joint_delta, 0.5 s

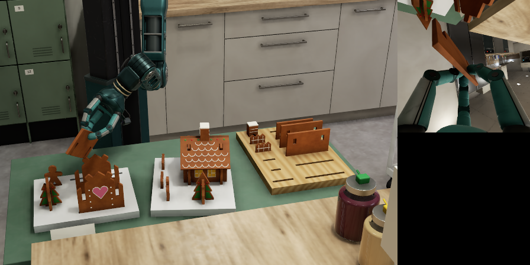R joints 61 16 108 -45 -105 -23, 197 -503 263, -3 -89 -45, 77 -31 56, 4, tips 0 -8 150, 13 8 153, -7 4 151. Torso joints 811. Base. Camera 1235 -1546 1030, -47 74 -47, 84 53 -1

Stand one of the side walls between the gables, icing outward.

R659688243659433082496t500507496i480489489m514492491 B500500500
